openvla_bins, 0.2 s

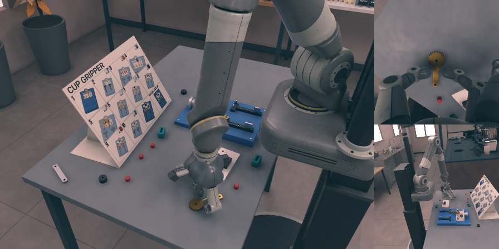R 47 215 920, 0 79 61, -37 -57 73, 22, tips 0 -24 158, 30 125 156, 0 21 160, -30 125 157. Base. Camera 750, 0 -79 -61

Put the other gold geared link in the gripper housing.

128 131 130 128 128 128 37 128 128 128 128 128 128 128 128 128 128 128 128 128 128 128
